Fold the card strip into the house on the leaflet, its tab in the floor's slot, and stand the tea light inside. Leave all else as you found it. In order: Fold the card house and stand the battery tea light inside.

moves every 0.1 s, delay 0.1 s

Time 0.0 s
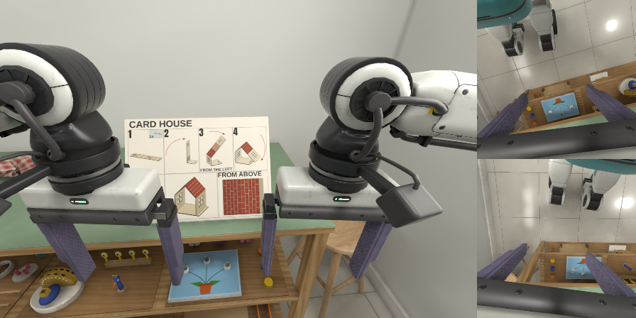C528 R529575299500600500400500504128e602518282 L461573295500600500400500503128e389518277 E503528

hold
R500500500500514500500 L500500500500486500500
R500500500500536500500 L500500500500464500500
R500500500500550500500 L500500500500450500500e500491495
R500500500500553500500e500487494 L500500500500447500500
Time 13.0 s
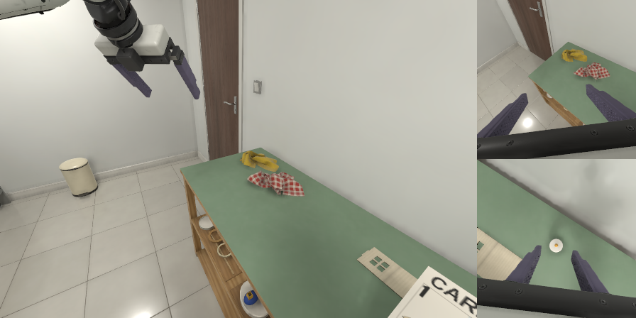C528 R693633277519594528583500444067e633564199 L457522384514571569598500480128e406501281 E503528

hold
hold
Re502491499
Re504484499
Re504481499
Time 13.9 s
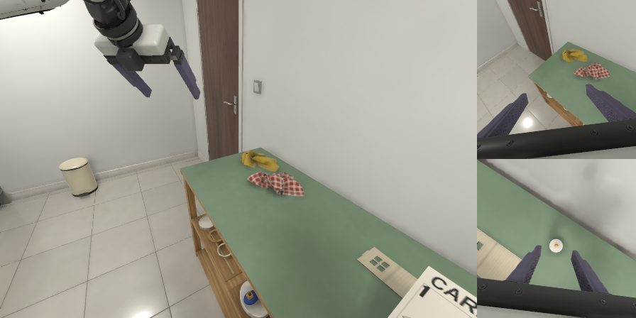C528 R693633277520594528583500444067e635554199 L457522384514571569598500480128e406501281 E503528

Re502485502
Re502486503
Re503487505
Re503488505
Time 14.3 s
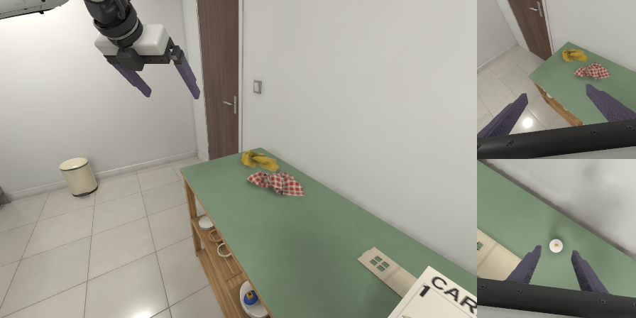C528 R693633277520594528583500444067e636547200 L457522384514571569598500480128e406501281 E503528

Re502489503
Re501489504 Le500500500
Re501489505
Re500490505
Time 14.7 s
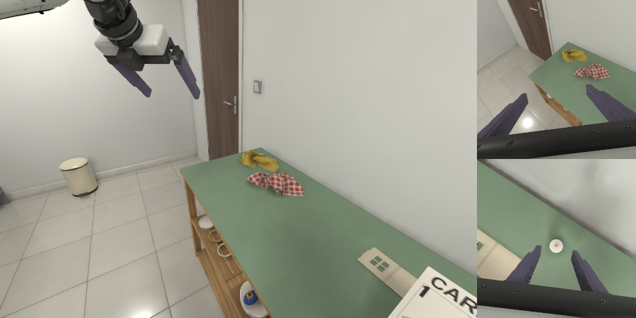C528 R693633277520594528583500444067e637542202 L457522384514571569598500480128e406501281 E503528

Re500490504
hold
Re500494503
hold
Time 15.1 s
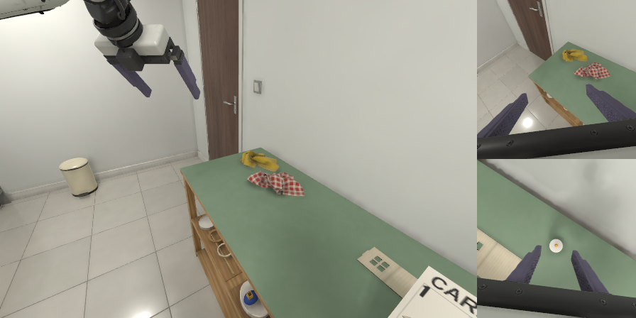C528 R693633277520594528583500444067e637539204 L457522384514571569598500480128e406501281 E503528

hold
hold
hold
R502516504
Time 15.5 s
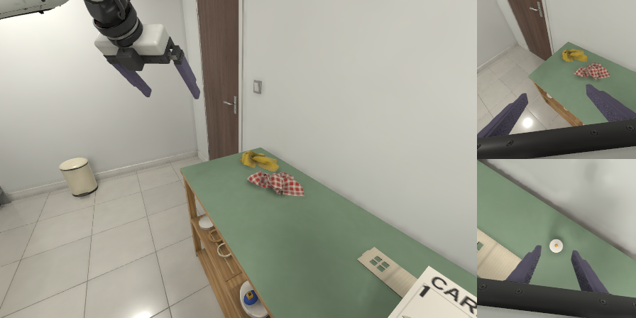C528 R693633277520594528583500444067e637537205 L457522384514571569598500480128e406501281 E503528

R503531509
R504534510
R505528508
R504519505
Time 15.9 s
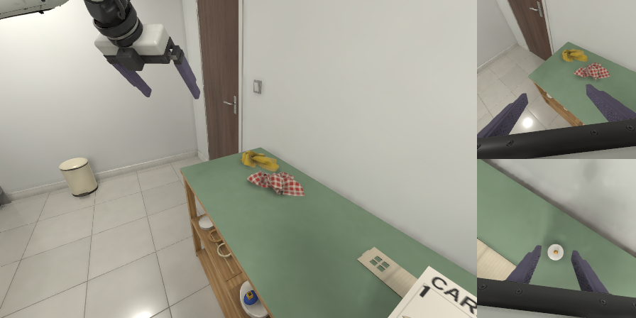C528 R694644280519594528583500444067e638541212 L457522384514571569598500480128e406501280 E503528

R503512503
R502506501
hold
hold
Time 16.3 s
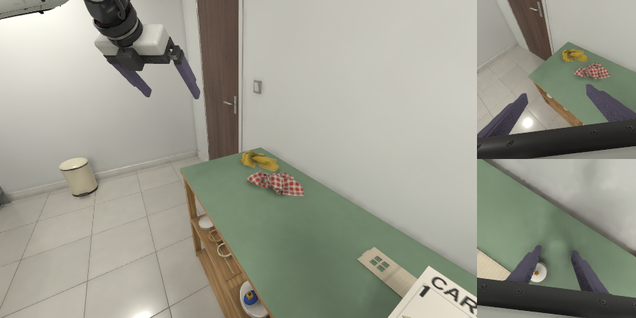C528 R695649281520594528583500444067e639544217 L457522384514571569598500480128e406501281 E503528

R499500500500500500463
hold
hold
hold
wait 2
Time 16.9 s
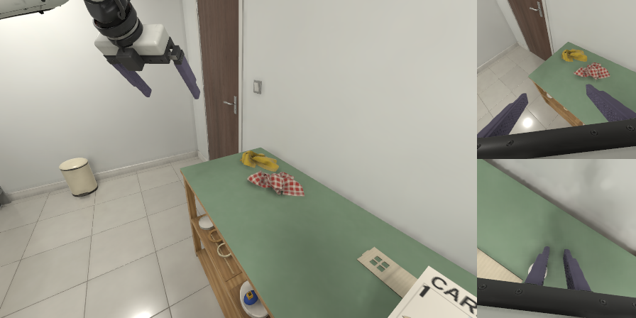C528 R695649281520594528583500444030e639544217 L457522384514571569598500480128e406501281 E503528

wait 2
R500489500500501500531
R499477500
R491472496500501500500
R482475492500502500500
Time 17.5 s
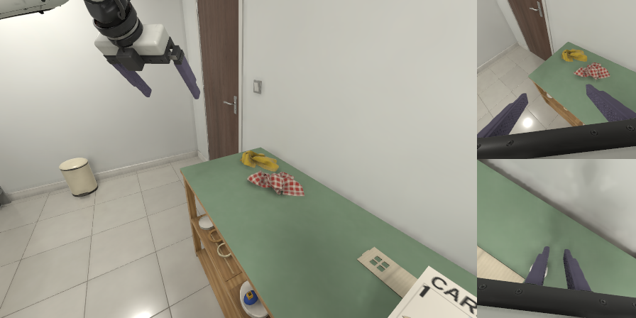C528 R695644281520594528582500443042e639542214 L457522384514571569598500480128e406501281 E503528

R474486489500503500500e495488473
R470499489500503501500
R477514494500503501500
R488524498500503501500
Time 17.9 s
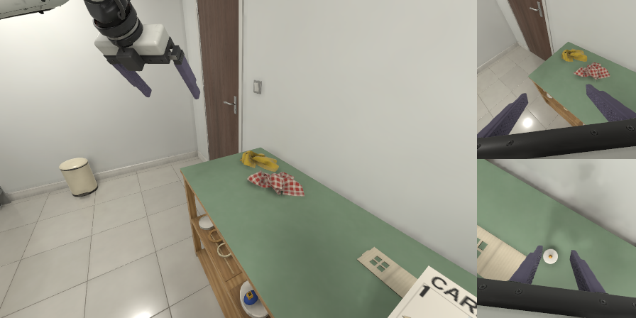C528 R685638277521594527580500440061e637537203 L457522384514571569598500480128e406501281 E503528

R496522503
R501514503
R502511503
R502510503
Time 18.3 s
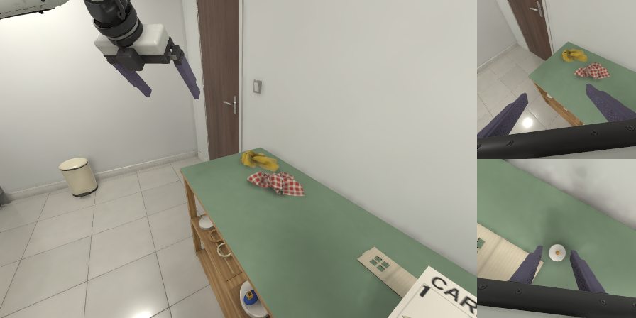C528 R682646277521594527578500438061e638538207 L457522384514571569598500480128e406501281 E503528

R502506502
hold
hold
R500500500500500500469
hold
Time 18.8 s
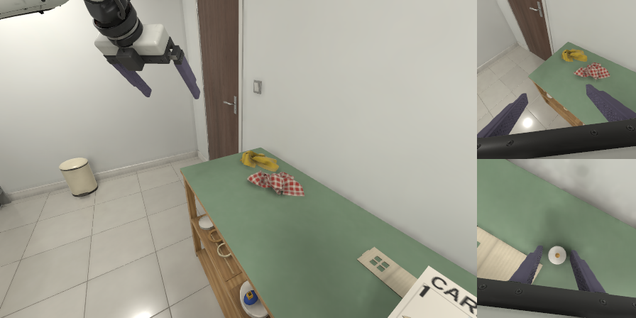C528 R683649278521594527578500438061e638539209 L457522384514571569598500480128e406501281 E503528

hold
hold
hold
hold
hold
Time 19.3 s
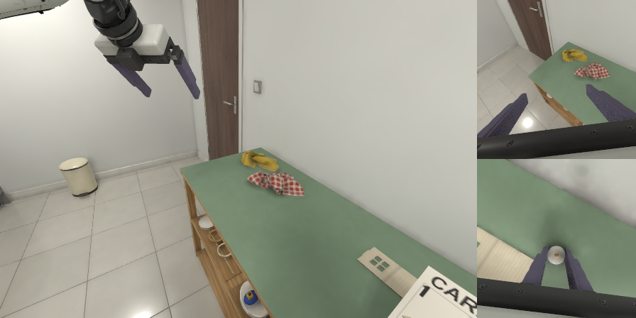C528 R683649278521594527578500438036e638539209 L457522384514571569598500480128e406501281 E503528

R500500500500500500492
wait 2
R498489501
R495479504500499500500
R484475514500497500500
R474476525500495500500
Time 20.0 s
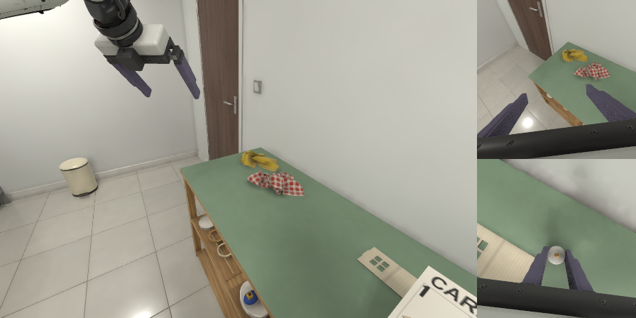C528 R681643280521594527579500438036e638538207 L457522384514571569598500480128e406501281 E503528

R470476530500494500500
R469476531500493500500
R468476530500494500500
R468477530500494500500
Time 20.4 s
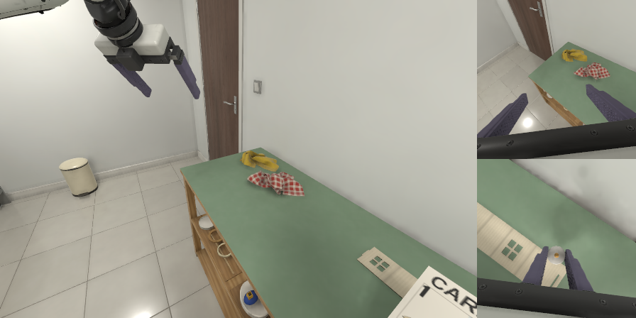C528 R667632293519594529584500446036e638537207 L457522384514571569598500481128e406501281 E503528

R468477531500494501500
R469477530500494501500
R469477530500494500500
R469476530500494500500
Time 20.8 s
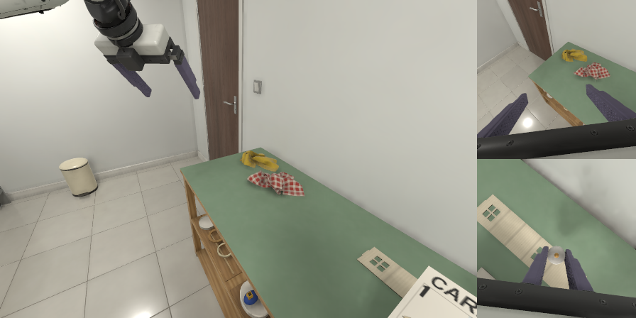C528 R653622306516594530589500454036e638539212 L457522384514571569598500481128e406501281 E503528

R468476530500494500500
R469477530500495500500
R469477529500494500500
R469476530500494500500
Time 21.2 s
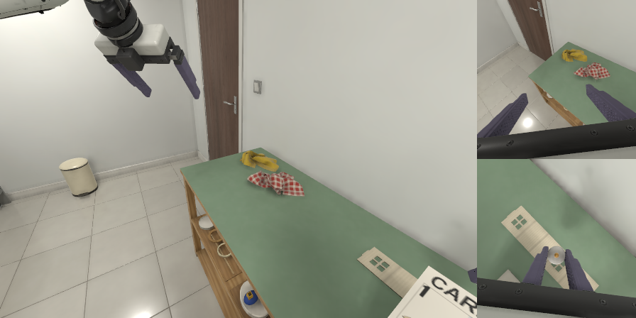C528 R639611319513594531592499462036e639543222 L457522384514571569598500481128e406501281 E503528

R469476530500494500500e497504532
R471478528500494500500e496502531
R482487517e498499519
R494496505e499500505
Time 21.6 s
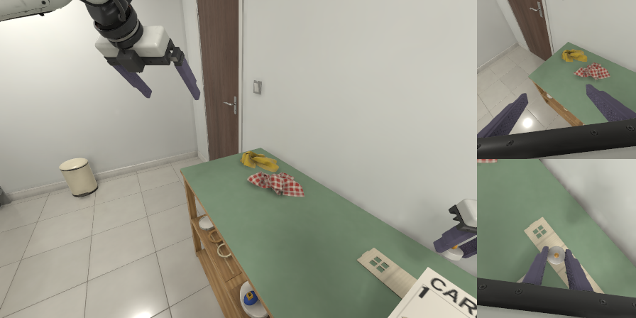C528 R628603330511594532595499470036e638546235 L457522384514571569598500481128e406501281 E503528

R500499500501500501500
hold
hold
B500500507
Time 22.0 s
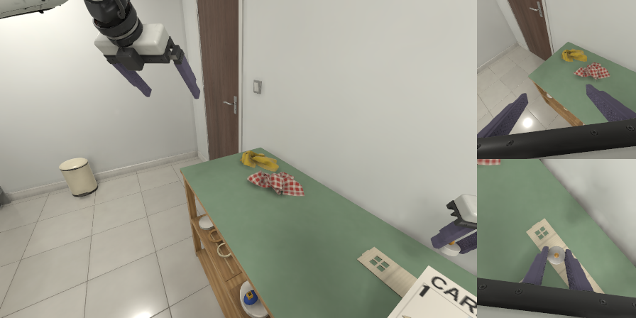C528 R626601331510594533595500470036e637545237 L457522384514571569598500480128e406501281 E503528

B500500519
R499500501 L499500500 B500500533
R498500501 L498500500 B500500545
R498500501 L498500500 B500500556
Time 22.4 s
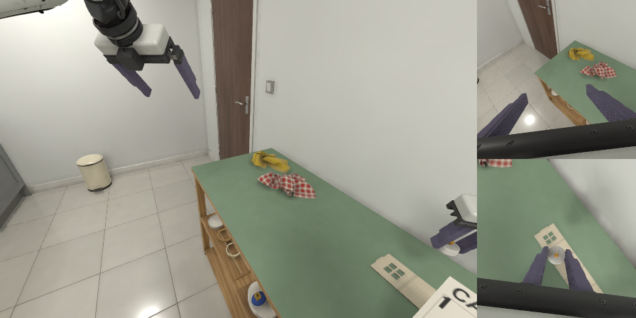C528 R626601332510594533595500470036e638545234 L457522384514571569598500481128e408501282 E503528

B500500564
L499500499 B500500570
R499500501500499500500 B500500573
L499500500 B500500573
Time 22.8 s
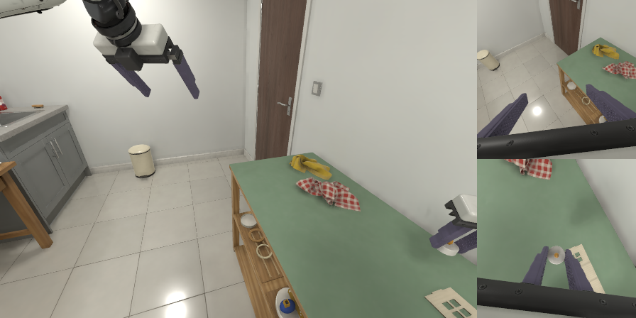C528 R626601332510594532596500470036e638545233 L456522384514571569598500481128e408501283 E503528

R500499500 B500500571
B500500566
B500500559
L501500500 B500500549
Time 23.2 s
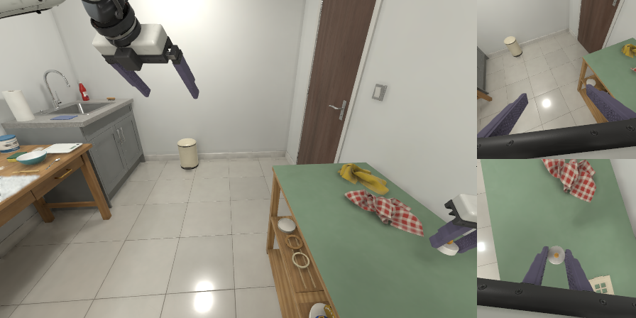C528 R626601332510594532596500471036e638545234 L456522384514571569598500480128e407501282 E503528

B500500537
R501501499 L502500500 B500500525
B500500512
R502500498 L502500500 B503500502
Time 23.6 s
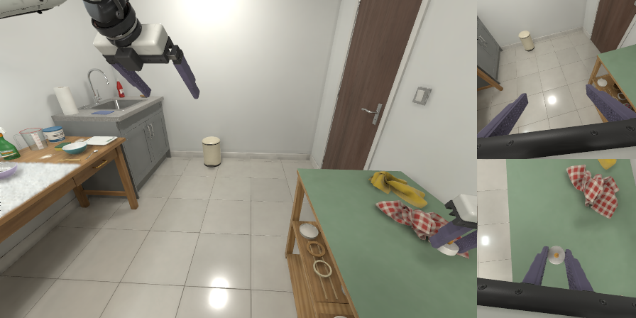C528 R626601332510594533596500471036e637545237 L457522384514571569598499480128e406501281 E503528

B510500499
B518500499
B527500500
B535500500
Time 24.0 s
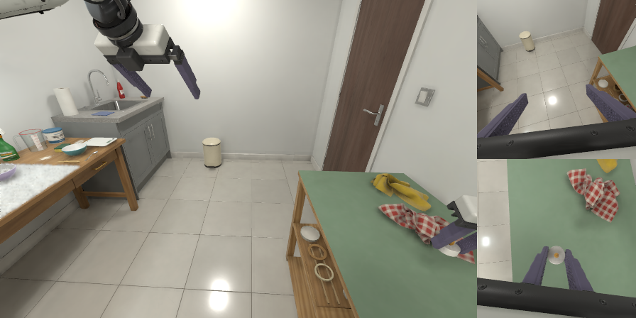C527 R626601331510594533596500471036e637545235 L457522384514571569598500480128e406501279 E503528

R500501501 B542500500
R500501501500501500500 B548500499
B553500499
B558500500
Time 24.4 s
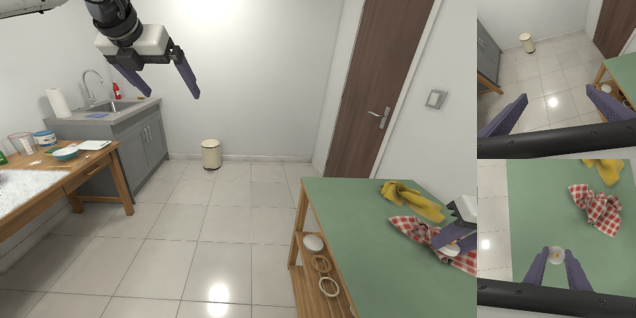C528 R626601331510594533596500470036e637545234 L457522384514571569598500480128e406501278 E503528

B563500500
B566500499
B568500499
B569500499
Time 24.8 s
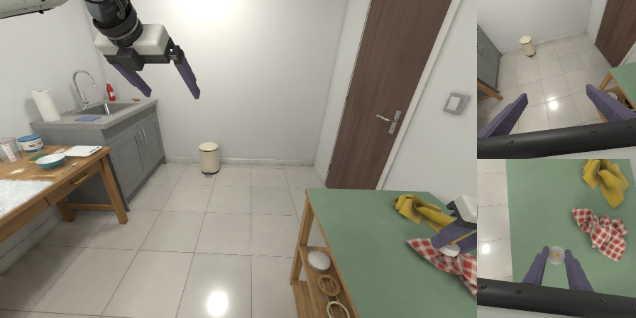C528 R626601331510594533595500470036e637545233 L457522384514571569598500480128e406501277 E503528

B569500499
B568500500
B567500500
B564500499
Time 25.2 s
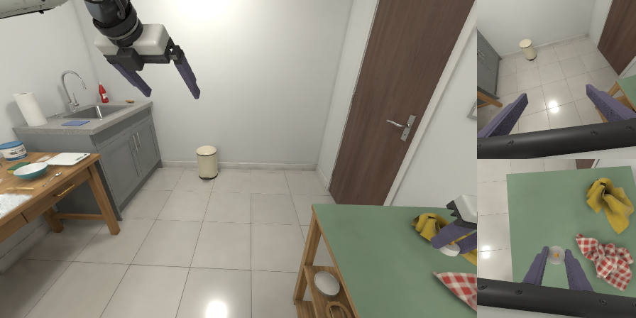C528 R626601331510594533595500470036e637545233 L457522384514571569598500480128e406501277 E503528

B560500499
B555500500
B549500500
B543500499
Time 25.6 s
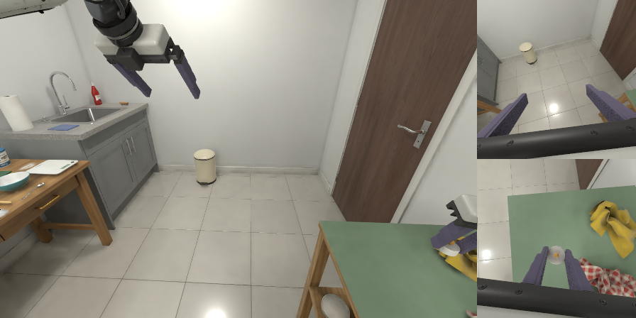C528 R626601331510594533595500470036e637545234 L457522384514571569598500480128e406501278 E503528

B537500499
B530500500
B521500500
B513500500
